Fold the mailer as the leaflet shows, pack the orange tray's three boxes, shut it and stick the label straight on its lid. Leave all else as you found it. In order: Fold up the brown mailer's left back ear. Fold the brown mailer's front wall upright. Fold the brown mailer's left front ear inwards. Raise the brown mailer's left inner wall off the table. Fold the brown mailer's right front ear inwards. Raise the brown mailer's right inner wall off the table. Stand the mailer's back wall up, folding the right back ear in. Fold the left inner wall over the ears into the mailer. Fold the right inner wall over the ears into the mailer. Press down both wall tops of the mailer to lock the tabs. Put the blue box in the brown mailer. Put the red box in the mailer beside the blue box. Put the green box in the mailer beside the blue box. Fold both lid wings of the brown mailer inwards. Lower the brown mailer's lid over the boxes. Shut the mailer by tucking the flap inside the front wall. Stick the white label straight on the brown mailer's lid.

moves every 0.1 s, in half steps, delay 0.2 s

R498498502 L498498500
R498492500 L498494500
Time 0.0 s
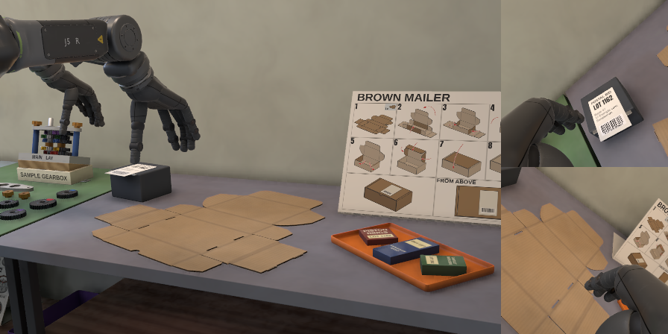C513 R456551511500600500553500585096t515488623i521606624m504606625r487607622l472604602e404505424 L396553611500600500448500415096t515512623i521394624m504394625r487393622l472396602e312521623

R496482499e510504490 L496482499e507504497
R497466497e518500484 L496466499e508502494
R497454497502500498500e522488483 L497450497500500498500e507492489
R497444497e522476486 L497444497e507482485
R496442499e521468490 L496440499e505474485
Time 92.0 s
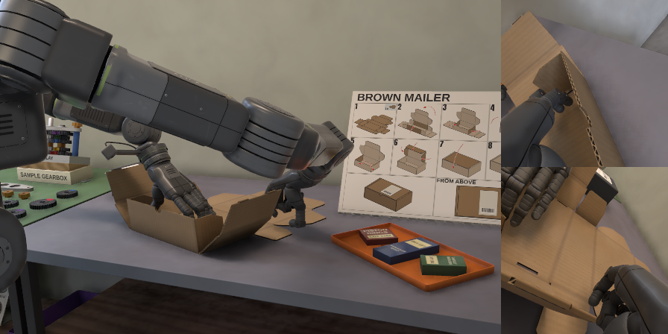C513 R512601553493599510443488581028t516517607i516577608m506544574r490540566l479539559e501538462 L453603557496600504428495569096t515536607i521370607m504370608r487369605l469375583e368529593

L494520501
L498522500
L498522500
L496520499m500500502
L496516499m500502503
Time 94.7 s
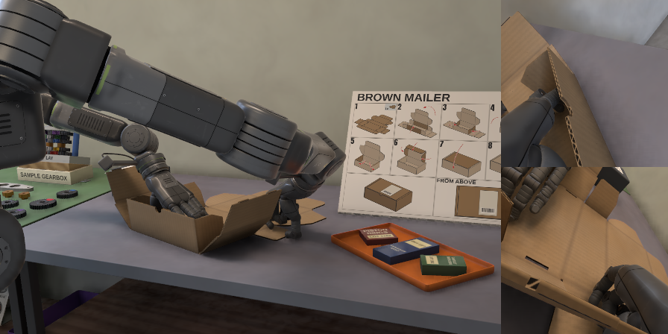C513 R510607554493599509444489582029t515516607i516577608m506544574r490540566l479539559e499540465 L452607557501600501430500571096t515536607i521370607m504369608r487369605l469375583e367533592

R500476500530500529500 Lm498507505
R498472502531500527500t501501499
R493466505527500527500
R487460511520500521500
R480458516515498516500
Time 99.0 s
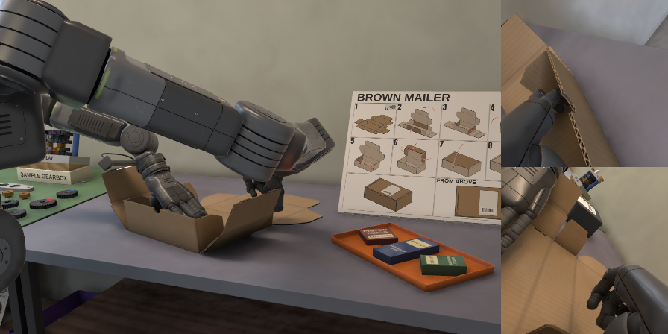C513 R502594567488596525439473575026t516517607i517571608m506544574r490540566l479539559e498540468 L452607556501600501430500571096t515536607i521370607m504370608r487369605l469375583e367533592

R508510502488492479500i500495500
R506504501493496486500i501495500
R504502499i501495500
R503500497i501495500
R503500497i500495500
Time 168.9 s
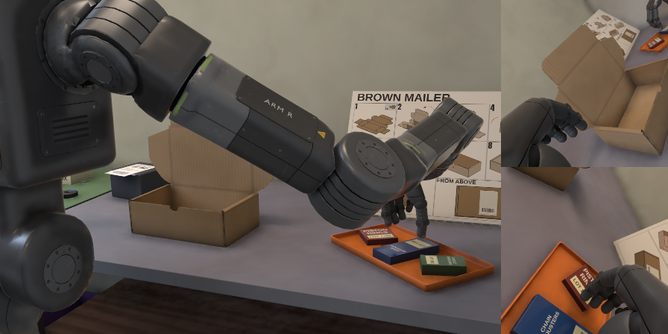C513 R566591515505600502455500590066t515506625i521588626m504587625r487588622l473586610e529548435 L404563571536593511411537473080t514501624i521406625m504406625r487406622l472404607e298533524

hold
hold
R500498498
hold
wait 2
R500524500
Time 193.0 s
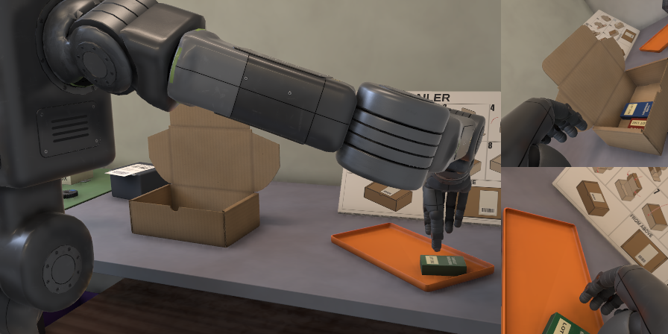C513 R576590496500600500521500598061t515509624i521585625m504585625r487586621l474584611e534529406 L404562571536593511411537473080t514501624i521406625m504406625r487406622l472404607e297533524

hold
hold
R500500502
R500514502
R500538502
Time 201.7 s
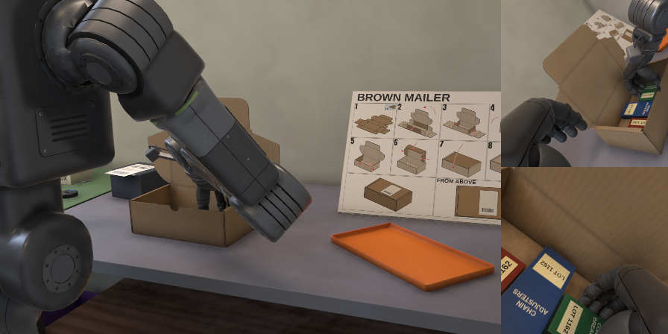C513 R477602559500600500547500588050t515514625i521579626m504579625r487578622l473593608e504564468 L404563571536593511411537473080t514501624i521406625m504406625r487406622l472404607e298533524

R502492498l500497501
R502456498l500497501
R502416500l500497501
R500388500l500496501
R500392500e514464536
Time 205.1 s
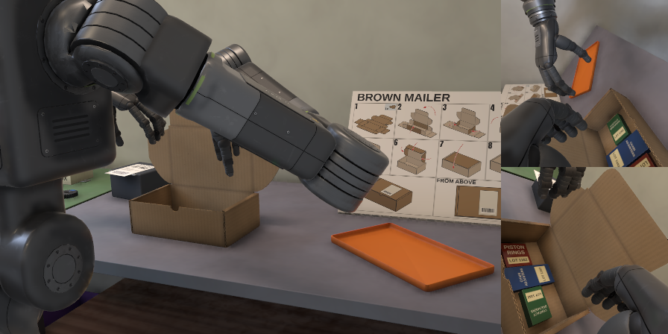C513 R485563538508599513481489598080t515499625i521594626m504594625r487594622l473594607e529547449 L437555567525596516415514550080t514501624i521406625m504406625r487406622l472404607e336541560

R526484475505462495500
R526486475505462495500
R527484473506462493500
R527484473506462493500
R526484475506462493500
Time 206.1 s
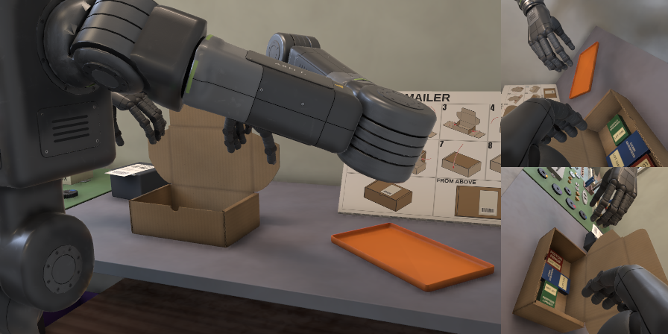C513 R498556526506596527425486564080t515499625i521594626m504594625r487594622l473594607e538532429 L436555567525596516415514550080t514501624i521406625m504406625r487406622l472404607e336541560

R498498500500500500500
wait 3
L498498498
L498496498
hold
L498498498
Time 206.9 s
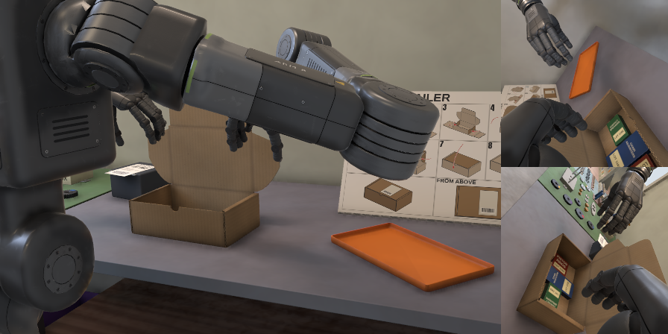C513 R499555525505596529420487559080t515499625i521594626m504594625r487594622l473594607e538531428 L436555566524596516415514550080t514501624i521406625m504406625r487406622l472404607e336541560

R498498500
hold
B500500501
B502503510
B506508524
B508512534
B507510530
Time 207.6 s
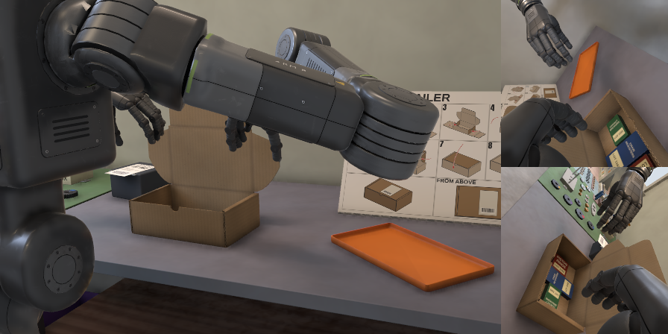C513 R499555526505596529420486558080t515499625i521594626m504594625r487594622l473594607e538531429 L435555566524596516414513549080t514501624i521406625m504406625r487406622l472404607e335541560

hold
hold
hold
R504498491
hold
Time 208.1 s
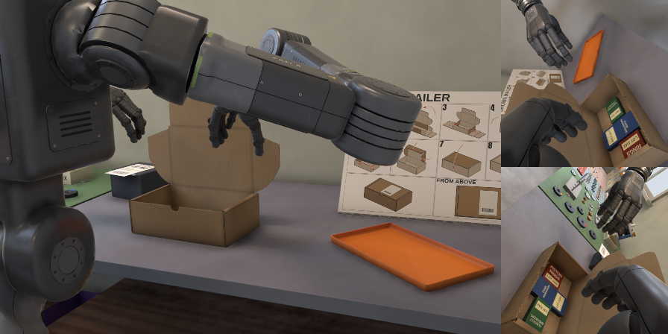C513 R491555537503596529416487552080t515499625i521594626m504594625r487594622l473594607e539531443 L425555573523596518411514543080t514501624i521406625m504406625r487406622l472404607e326541558

hold
hold
hold
hold
R500498500502498500500 L502498498502502500500
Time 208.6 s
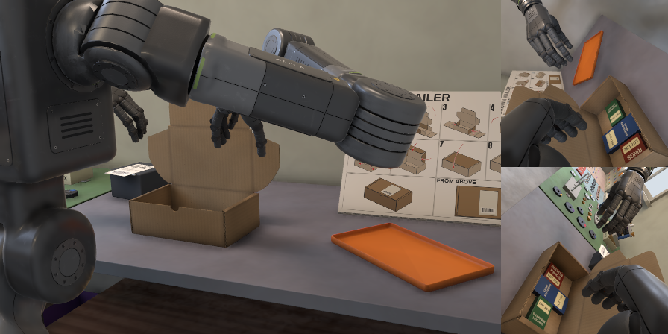C513 R492555536502596529416487552080t515499625i521594626m504594625r487594622l473594607e539531443 L426555572523596518411514543080t514501624i521406625m504406625r487406622l472404607e326541558

R502496511507488495500 L509496506507512497500
R505496524512476492500 L517494516512522494500
R507494530515470489500 L522494521516530491500
R507494532517468489500 L523494524518530492500
R507492532517468489500 L521494523518530492500
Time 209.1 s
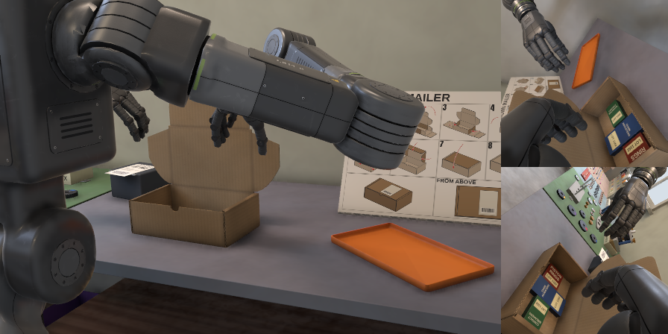C513 R492555538502594533412487545080t515499625i521594626m504594625r487594622l473594607e538532445 L427554573526595520414513550080t514501624i521406625m504406625r487406622l472404607e328542559

R505494532516468491500 L522494521518530492500
R507494530516470491500 L520494521516530491500
R507494530517470489500 L520494521516530491500
R507492530517468489500 L522492521518532492500
R507492530517468489500 L524492522518532492500
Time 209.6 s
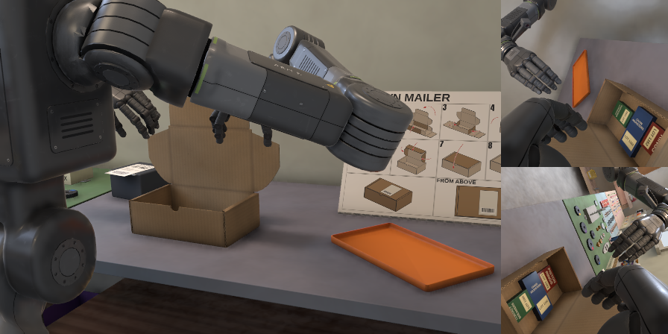C513 R494553547499589546402490518080t515499625i521594626m504594625r487594622l473594607e536535453 L434553580538589525431510572080t514501624i521406625m504406625r487406622l472404607e336543562

R509496535515470489500 L525494526516528493500
R511500541514474491500 L526500530514524493500
R516508555510482494500 L535508545512518494500
R522520565507488495500 L541520554507512497500
R521540554 L533542546
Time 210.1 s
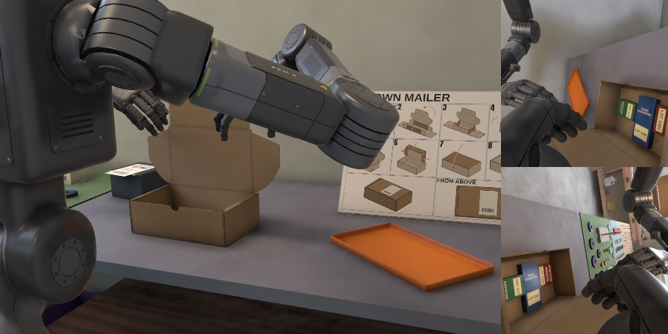C513 R496553558493582557401498490080t515499625i521594626m504594625r487594622l473594607e533536466 L441553587551582526453502588080t514501624i521406625m504406625r487406622l472404607e347542566

R513556532 L518556529502502500500
R506544510 L506542510
L500516500
hold
hold
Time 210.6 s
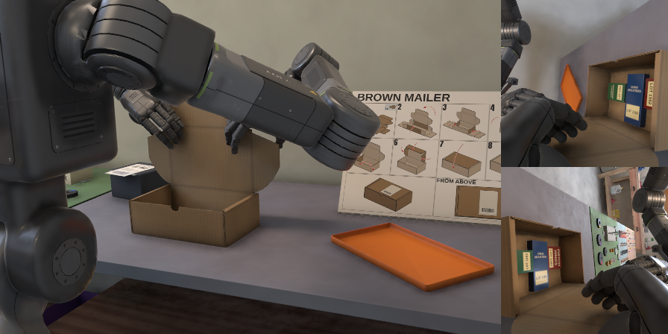C513 R500562567491581558401500486080t515499625i521594626m504594625r487594622l473594607e529538472 L447562596553581525457500590080t514501624i521406625m504406625r487406622l472404607e354544566

hold
R492498492500516500500 L496498489500484500500
R483498484500530500500e513504462 L495498478500470500500
R479498477500538500500e515504452 L493498470500460500500
R479496477500538502500e514502458 L493496468498460498500
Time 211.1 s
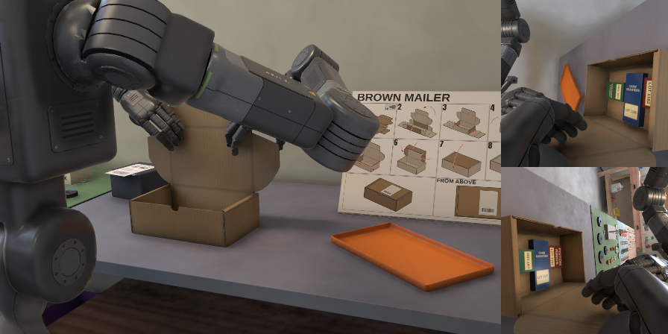C513 R500562567494581559401500489080t515499625i521594626m504594625r487594622l473594607e530539470 L447562595552581527454500589080t514501624i521406625m504406625r487406622l472404607e353544566

R475498482499538506500l499502499 L499496469497462497500t501500500
R474496486500538510500 L502496472493462494500
R472496489499538512500t502501500l498503499 L507494471489464493500
R470496489501536515500 L509494469488464491500t502498501
R465494492504534519500t503502500l497505498 L512494466485466486500t502497501l498499500
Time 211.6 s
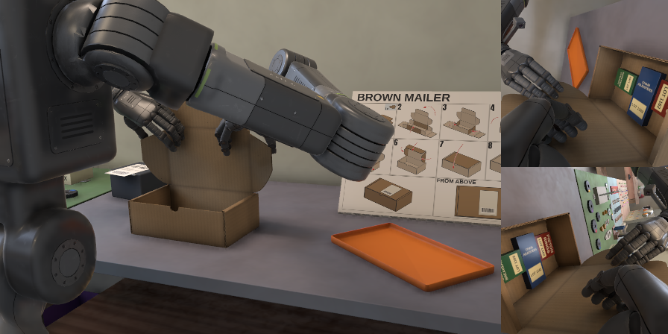C513 R495562563510581557402497521081t513498624i521594626m504594625r487594622l474593608e533540460 L446562589541581541428502569081t514502624i521406625m504406625r487406622l474405607e344548561

R463494494507530522500t503503501l497503499 L516494467484470482500t502496501l497499500
R462494497511528525500 L522494466485474476500t503496501
R461494501515522526500t503503501 L524494466488478473500t503496501
R460496503521516525500l499500500 L526496469493484468500
R462498506526508522500t503503500 L527498471495490466500l498499500
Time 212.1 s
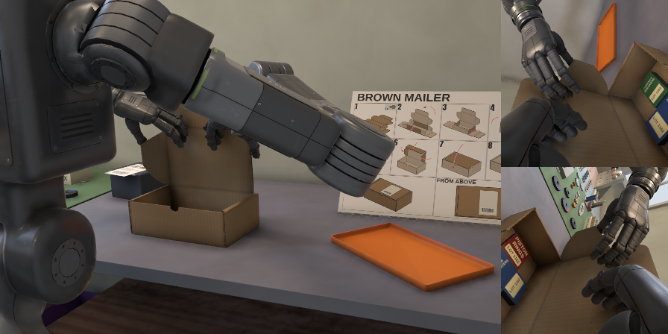C513 R487561561512581557413481546081t514498624i521594626m504594625r487594622l472597606e531545455 L449561582540581542413519546081t514502624i521406625m504406625r487406622l473405607e341555555

R472498504519504515500l499499500 L519498482499496477500t503496500
R492496498l500499501 L502496492
R530484474t503504501l501499500 L462486512498500498500t504495500
R562474453500500502500l501498501 L427474524496500499500
R575470451492500508500l501499501 L418468535487500501500l501499500
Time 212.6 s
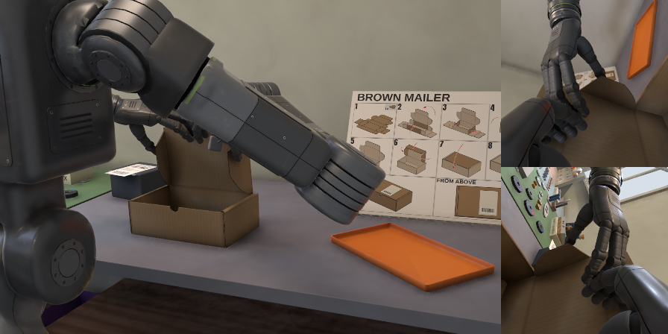C513 R480560562505574568421461548081t515498624i521594626m504594625r487594622l471596606e527552451 L454560576553573543416538539080t515502624i521406625m504406625r487406622l472405607e340562548

R567474466482502516500 L432472536476500505500t500499501
R561480483474502525500t499499500 L451480542468498507500t498502500l501500500
R559484493471502528500t498498500l500501500 L463484547461498508500t498503500
R556486498471502528500 L467488546459498509500
R551486499471502528500 L470488542459498509500t499502500
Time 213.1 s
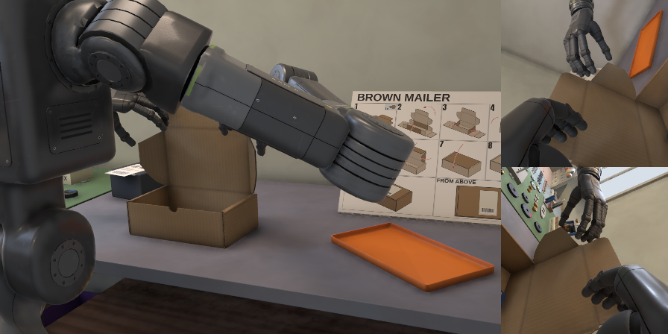C513 R495555553498580560426459553077t517502625i521594626m504594625r487594622l473594607e534541441 L438554584551580532415542533077t517498625i521406625m504406625r487406622l472404607e327552550

R545488500471500530500 L473488539461498510500t499501500
R541490501471500530500 L477490536459498509500
R534494506471502528500 L485494531459500509500
R529498509471502526500 L491498529461500510500
R522502513469502528500 L498502526461498508500
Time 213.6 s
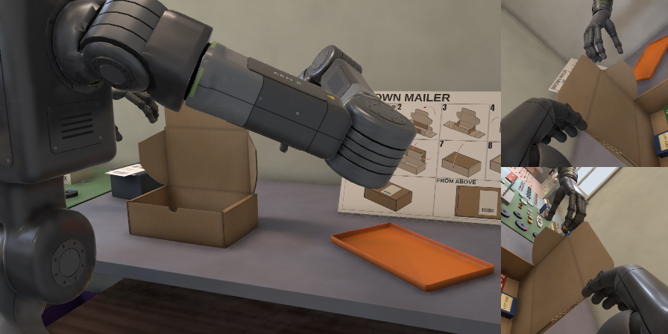C513 R507552553477589539437456564079t515500625i521594626m504594625r487594622l472595607e536538446 L431552593545589503412544516080t515501625i521406625m504406625r487406622l472404607e330547556

R517504516469502528500 L505504522461498508500
R510506519471502528500 L513508517459498509500
R503508521471502528500 L517508516459498509500
R499512524471502528500 L520512513461498510500
R498514526471502528500 L522512513461498508500
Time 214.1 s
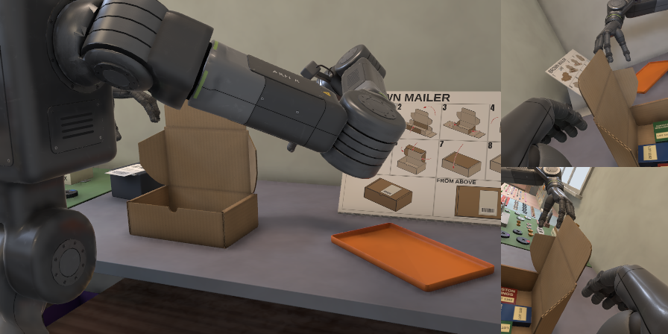C513 R511553555456588517448460576079t515500625i521594626m504594625r487594622l472596607e535537457 L431553598539588473409540501080t515501625i521406625m504406625r487406622l472404607e340545562

R496514526471502528500 L522514511461498508500
R497514524473500527500 L520514511463498508500
R497506514482500516500 L513508505476500505500
hold
hold
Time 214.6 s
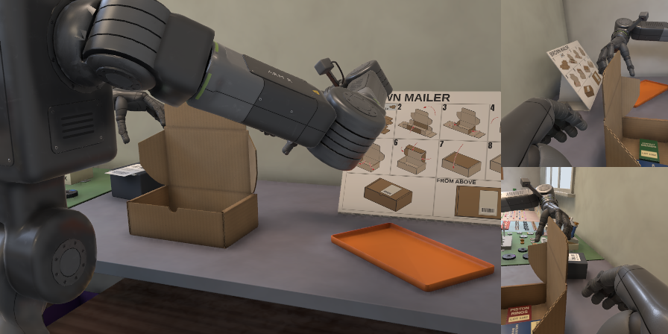C513 R510557561435576497458468585079t515500625i521594626m504594625r487594622l472596607e530537471 L436556601533576445406532487080t515501625i521406625m504406625r487406622l472404607e352543566

hold
hold
R498500500
hold
R498500502
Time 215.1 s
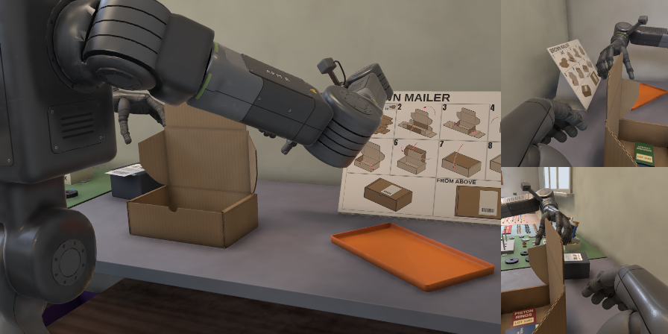C513 R510557561434574494459470586079t515500625i521594626m504594625r487594622l472596607e530537472 L436557601533574442406530486080t515501625i521406625m504406625r487406622l472404607e354543567

hold
hold
hold
R459506511503498497500e496504501 L529506472504498501500
R421514523505498495500 L556514443506496499500
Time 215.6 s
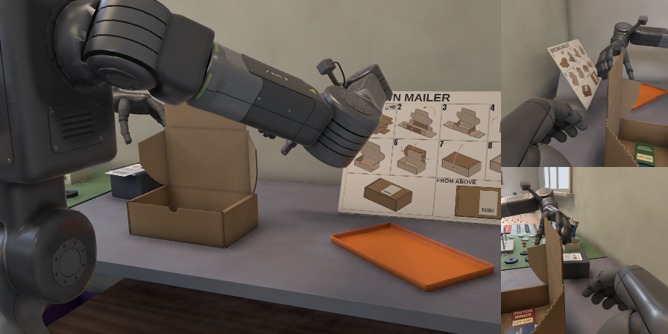C513 R510557562434575494459470586079t515500625i521594626m504594625r487594622l472596607e530537473 L437557601533574442406530486080t515501625i521406625m504406625r487406622l472404607e354543567

R404514523507506497500 L567514431507490497500
R418506516506516501500 L558506441503482495500
R434498510507524504500 L546498451502476492500
R444496504507526504500 L537498455502474492500e471526475
R457504490513514497500t500501500 L518504459510486490500t500498500
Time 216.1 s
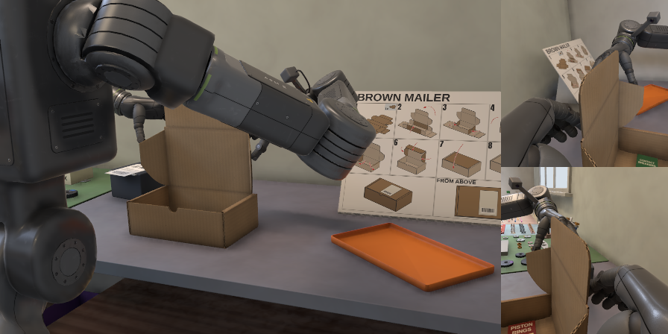C513 R493560567435576500463468587080t515499625i521594626m504594625r487594622l472596607e528541471 L449559590538576447408532479081t515502624i521406625m504406625r487406622l472404607e353549563

R468512478519498488500 L501512461521502490500
R476518472523488481500t502502500 L490518463528512492500t502497500
R476520470523488479500 L488520464530512493500
R480522471525490479500 L487522466530510493500
R482522471527494481500t501502500e501512461 L486524470531506491500
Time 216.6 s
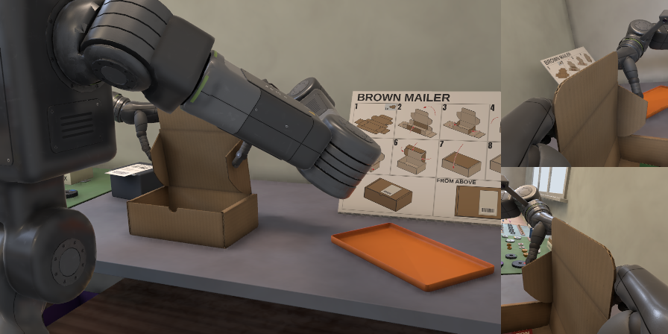C513 R484563563442580515462458582080t515499624i521594626m504594625r487594622l472596607e528547461 L452563580546580462411543483080t515501624i521406625m504406625r487406622l472404607e345555556

R483524474527496481500 L488526473531504491500
R485526474527496480500i500499500 L488526473531504489500
R485530474530496478500 L485530474534504487500t500498501
R488534473532498477500i500498500 L485532476538502486500
R490534473534498477500t499502500 L485534476540502487500t499498501i500502500
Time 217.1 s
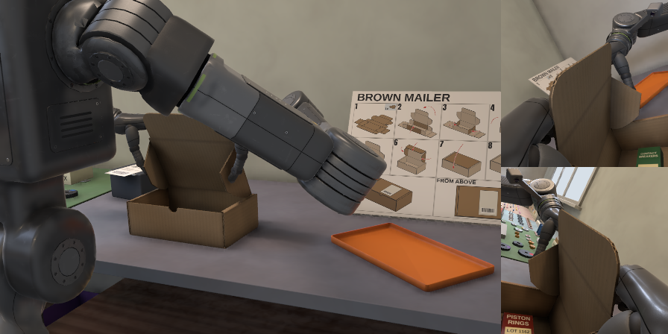C513 R481568558454584530452448571081t516499624i521596625m504594625r487594622l472596607e528549454 L449568574551584480414552498080t516501624i521405625m504406625r487406622l472404607e339558551

R492534473532498478500i500497500 L484532478538502488500
R496522483522498484500 L489522485525502491500
hold
Rt499502501i500495501 Lt499497500i500503501
Li500505501m500501500r500504500l500504501
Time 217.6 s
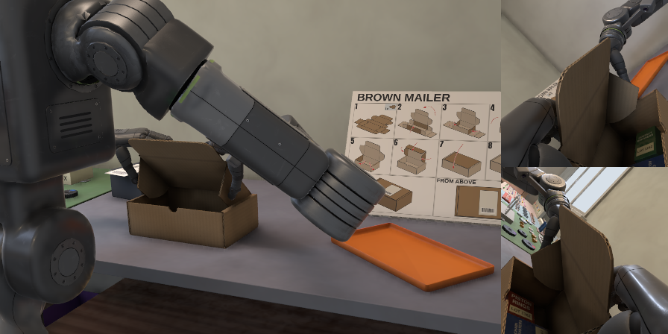C513 R480575553467581549442442557081t516499624i521597625m504594625r487594622l472596607e525555442 L446575570559581502420558515081t516501625i521404625m504406625r487406622l472404607e332563541

Ri500494501 Lt499493501i500506501m500502500r500506500l500505502
R502506498t498503500 L500504502t500490501i500507501m500503500
R507514497500496502500 L497512503500504500500t499492501
R509520496500494502500i500494501 L493518505498508500500t499495500r500501500l500502501
R512520494500492502500 L493520505498508500500t499499500i500504500r500501500
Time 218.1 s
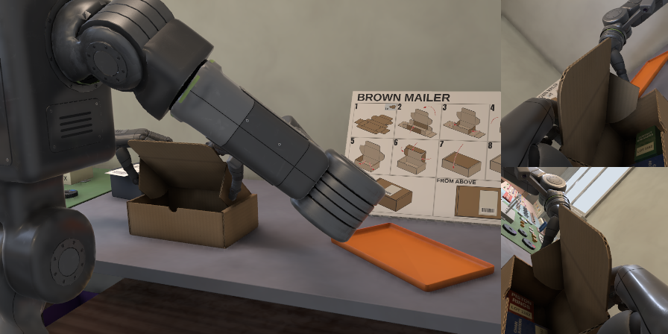C513 R480575553467581549441442557081t515499624i521596625m504594625r487594622l472596607e525555442 L446575571559581501420558515075t516498625i521406626m504408625r487411622l472409609e332563541

R507518495495492497500t499502500i501495501 L497518503501508506500t499501500
R500518500487492487500 L502514500502508517500t499502500i500503500r500501500l500501500
R495518505482492480500t499497500i501497500 L508514500506508528500t499503499i500502500r500501500
R492518508479492477500t499495500 L511514498507508532500t499505499m500499500
R492518508479492477500t499493500i500498500 L511514498507508532500
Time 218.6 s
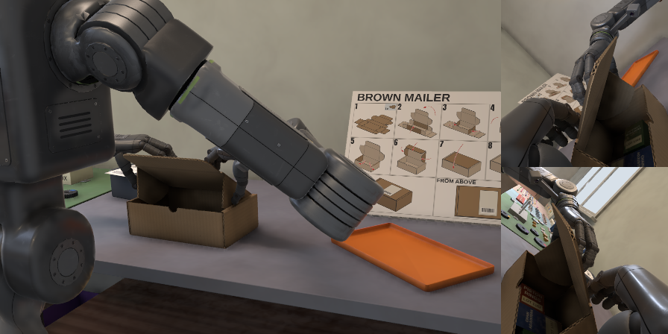C513 R481578552467584543436447556073t515505625i521592626m504594625r487594622l472596607e525555443 L445579570554584497418553520071t516494626i521408625m504409625r487412622l473413610e333563542

R490518508479492477500t499491500i500499501 L509514498505508530500
R493518505482494481500t499490499i500500501 L506512499504506526500
Ri500501500
Rt501498500
Rt501508501i500496500m500498500
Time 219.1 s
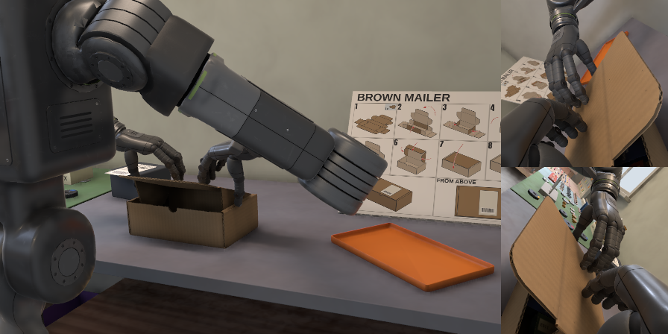C513 R480581552481594527425468558081t514498625i521594626m504594625r487595622l472596607e528549453 L447581570533594499409532528071t516494625i520408625m504408625r487413622l473415610e339558551

Rt501516502i500492501m500496500 L498506502502500500500
Rt501517501i500491501m500496500
hold
R498500502t501508500i500493501m501500500e505492503
R500470498498504500500t501501500i500498501m500504500r500503500l500502499 Lt498506499
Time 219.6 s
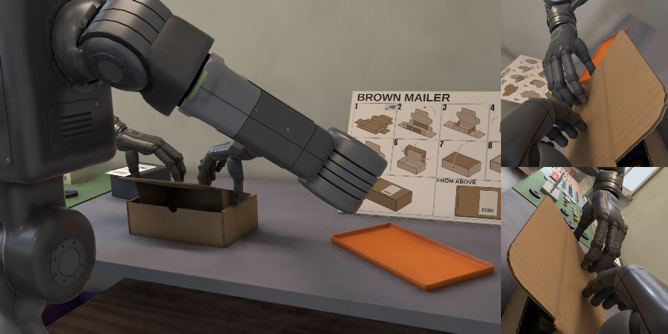C513 R481581552481594527425468558071t514505626i521593626m504590625r487595622l472596607e528549453 L447581570533595500409531528071t517494625i520408625m504408625r487413622l473415610e340558552

R501438494498510500500t501490499i500504500m500511500r500508500l500506497
R501424494498522500500t501481498i500514499m500515500r500511500l499508496
R499436496498532502500t500483498i500511499r500509500
R494450499498538502500i500507499l500503498
R488456499497540503500i500503499
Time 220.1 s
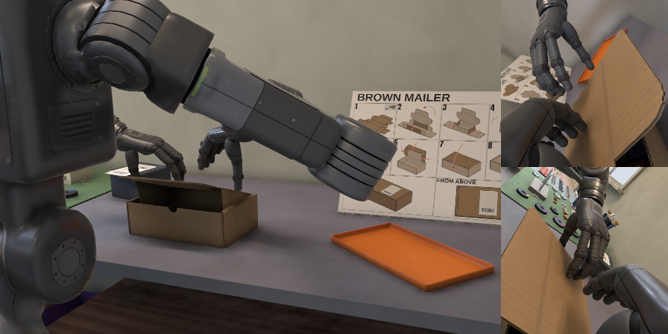C513 R481571551484595527431469566094t515493624i521601625m504603626r487604622l472602603e531545453 L447581570533594500409532528071t517494625i520407625m504408625r487413622l473415610e339558552

R482464500497540503500
R477474501497540503500
R473486502500538502500
R469494501500540502500
R467500501497540503500
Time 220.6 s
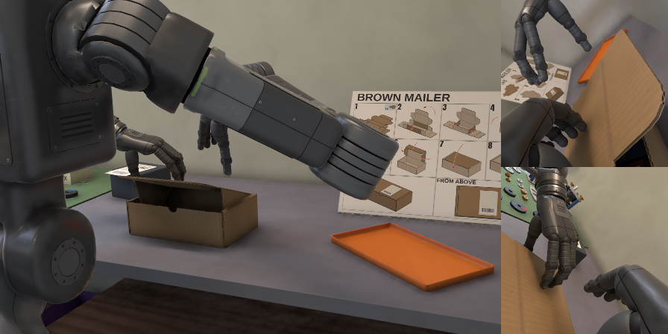C513 R478562551491595529457470585096t515488623i521602625m504606626r487607622l472604602e532544452 L447581570533594500409532528071t517494625i520407625m504408625r487413622l473415610e339558552

R465500500497540503500
R465500500498540502500
R467500501498540502500
R467498503498540502500
R467500503498538502500
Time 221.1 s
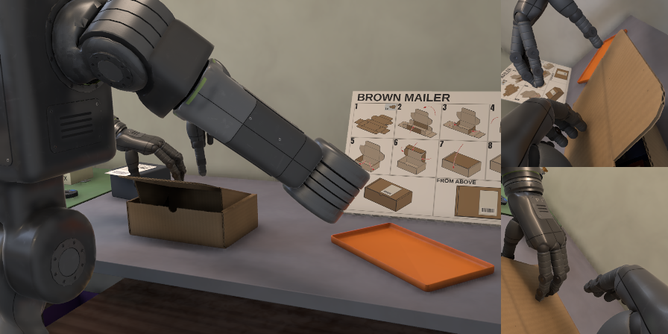C513 R470562551499596529489471595096t515488623i521602625m504606626r487607622l472604602e523554459 L447581570533594500409532528071t517494625i520407625m504408625r487413622l473415610e339558552

R465500500498538502500
R467500501498536502500
R480498499500524502500
hold
R500500500500502500500
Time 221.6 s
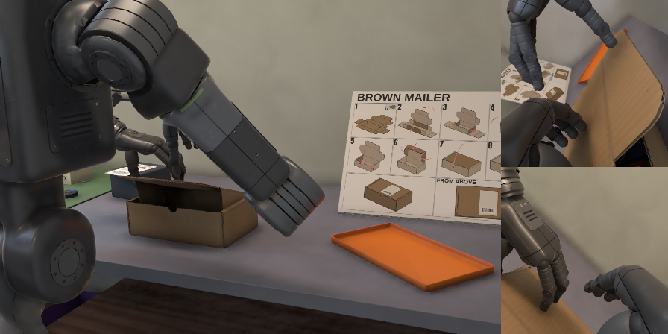C513 R462562552506596527520472594096t515488623i521602625m504606626r487607622l472604602e509563472 L446581570533594500409532528071t517494625i520407625m504408625r487413622l473415610e340558552

hold
hold
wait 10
R493518494500502500500e499504494
R488536491498502500500 L499502504
R490542491494502501500 L501492531
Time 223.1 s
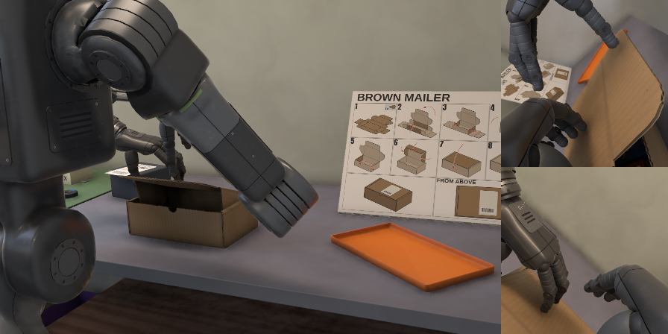C513 R462562552506596527522472593096t515488623i521603625m504606626r487607622l472604602e507564473 L446581570533594500409532528071t517494625i520407625m504408625r487413622l473415610e339558552

R495536497489500504500 L508480563
R498532498485500505500 L527478590
R500530500485500505500t500498500 L547486591t497504500i500497500m500498500r500492500l500493498
R500528498485500503500 L565496574498504502500t500502500
R499530496487500503500 L574498552494508501500l499493497
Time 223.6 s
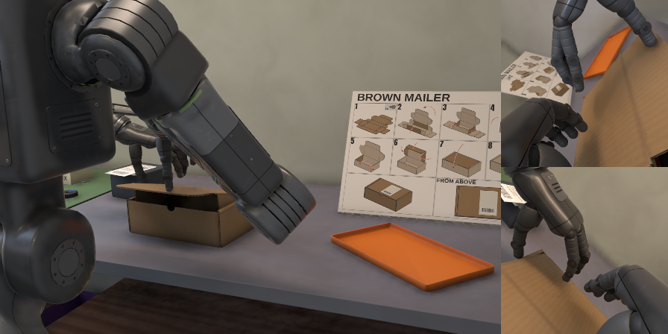C513 R460571550505598521523479595096t515489623i521603625m504606626r487607622l472604602e506566471 L448579580532595500409531528076t515499624i521409625m504408625r487413622l473415610e345555556

R499528496487500503500 L584500517489514502500l499495498
R499528496487500503500t499499499 L589506487485518503500
R499528496489500502500 L585518470485518503500
R499528496t499498499 L571538469487514501500
R499526496498500502500t499498499 L545566471492508500500
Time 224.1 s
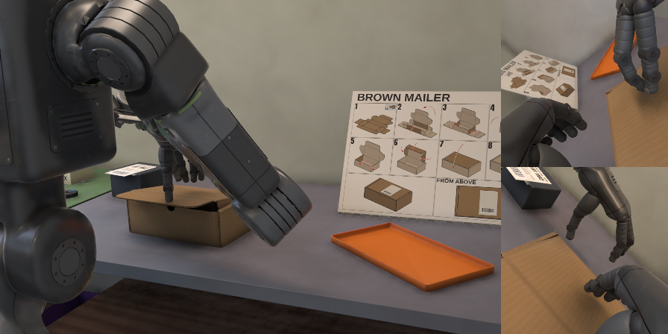C513 R460578550502600508524491597096t516489623i521603625m504606626r487607622l472604602e504566472 L467579590531595490411533533080t515501624i521406625m504406625r487405622l473407608e370551562

R499524496498500502500t499499499 L526580475
R498516498 L510560484
Rt499501500
Rt500503501
Rt500504501 L498498500
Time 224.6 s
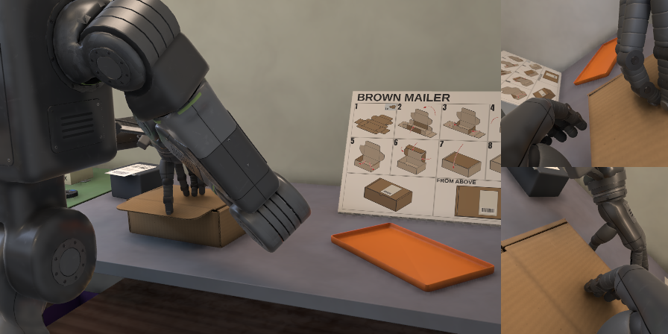C513 R460584549501600504524496597096t515488622i521603625m504606626r487607622l472604602e503568470 L478594584529594481414534537080t515501624i521406625m504406625r487405622l473407608e384553558

Rt500504501
hold
Rt500503501
hold
R498498498
hold
hold
Rt500502500
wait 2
Rt500502501
hold
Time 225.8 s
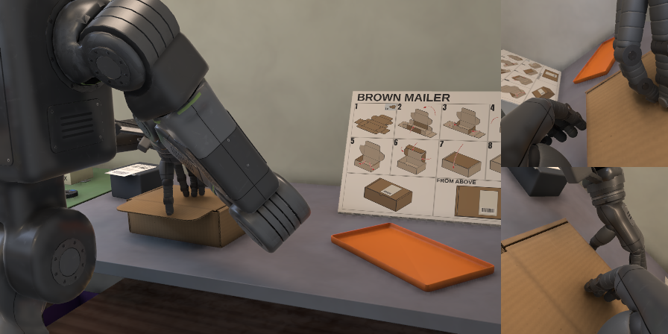C513 R459584549501600504524496597096t515491623i521604625m504606625r487607622l472604602e503568470 L478594584529594481414534537080t515501624i521406625m504406625r487405622l473407608e384553557

R498502502507502497500 L498498498500504500500
R495508503513504497500 L495500497500508500500
R493514503520504494500t501501500
R491516504522504495500e499510477 L496500499
R492518500524504493500
R493518494526504494500t504503501
